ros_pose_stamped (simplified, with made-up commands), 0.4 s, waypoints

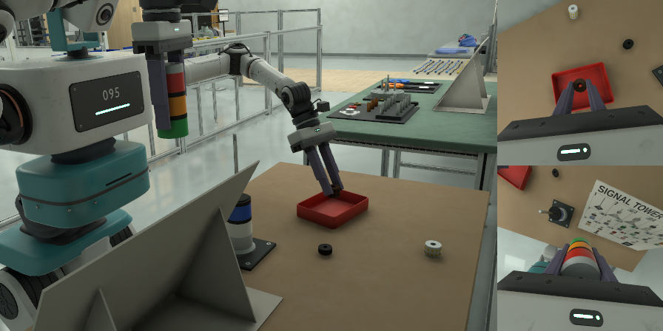R 348 -62 1088, 0 0 -100, 17 -99 0, 54. L 526 339 830, 46 -19 -87, -39 -92 0, 30. Base. Camera 837 -693 1265, -45 83 -33, 89 46 -4
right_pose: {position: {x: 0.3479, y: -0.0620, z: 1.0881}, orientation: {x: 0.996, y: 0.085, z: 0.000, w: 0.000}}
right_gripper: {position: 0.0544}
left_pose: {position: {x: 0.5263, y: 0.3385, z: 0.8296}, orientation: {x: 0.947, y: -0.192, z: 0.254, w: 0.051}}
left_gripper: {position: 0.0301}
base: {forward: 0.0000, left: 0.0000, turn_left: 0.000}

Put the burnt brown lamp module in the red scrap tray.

right_pose: {position: {x: 0.3478, y: -0.0618, z: 1.0887}, orientation: {x: 0.997, y: 0.081, z: 0.000, w: -0.001}}
right_gripper: {position: 0.0440}
left_pose: {position: {x: 0.5263, y: 0.3386, z: 0.8127}, orientation: {x: 0.946, y: -0.198, z: 0.252, w: 0.054}}
left_gripper: {position: 0.0262}
base: {forward: 0.0006, left: -0.0002, turn_left: 0.000}
